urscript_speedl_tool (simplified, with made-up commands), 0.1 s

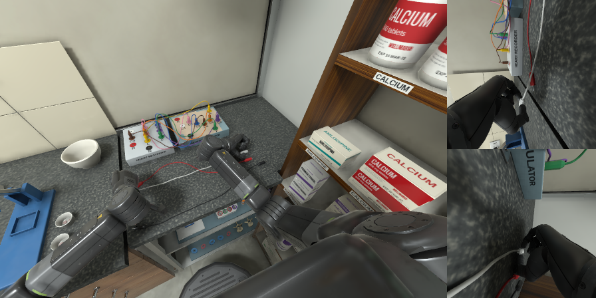R 102 566 492, 75 66 -6, 14 -8 99, 8, tips 18 30 106, 18 63 108, 6 43 74, -10 40 66, -22 39 59. L -362 537 292, -74 67 5, 0 8 -100, 2, tips 18 -34 106, 19 -57 108, 6 -45 63, -11 -43 56, -22 -42 51. Base. Camera 571, 0 74 67, 100 0 0

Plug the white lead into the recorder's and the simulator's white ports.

right: speedl(in_tool([0.002, -0.005, 0.003, 0.01, 0.03, 0.00]), a=5)
right: rq_move(245)
right: set_thumb([0.000, 0.000, 0.000])
right: set_index([-0.001, -0.018, 0.000])
right: set_middle([0.000, 0.000, 0.000])
right: set_ring([0.000, 0.000, 0.000])
right: set_little([0.000, 0.000, 0.000])
left: speedl(in_tool([0.002, 0.004, 0.001, 0.00, 0.00, 0.00]), a=5)
left: rq_move(255)
left: set_thumb([0.000, 0.000, 0.000])
left: set_index([0.000, 0.000, 0.000])
left: set_middle([0.000, 0.000, 0.000])
left: set_ring([0.000, 0.000, 0.000])
left: set_little([0.000, 0.000, 0.000])
set_base([0.000, 0.000, 0.00])
